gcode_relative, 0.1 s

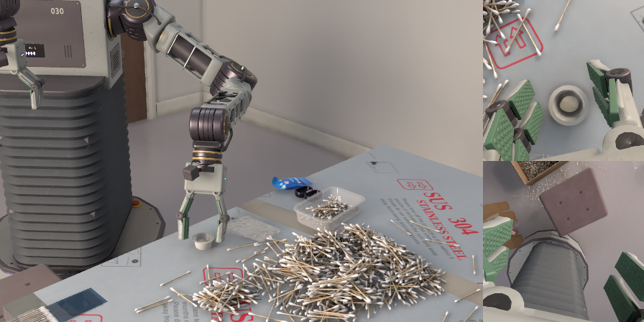R 506 37 246, 0 0 -100, 0 -100 0, 112. L 706 490 39, 44 -4 -90, -10 -100 0, 66. Camera 1846 595 699, -92 -2 -40, -3 100 1

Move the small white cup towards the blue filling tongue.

T2 G91 G1 X-0.3 Y-0.3 Z-2.5
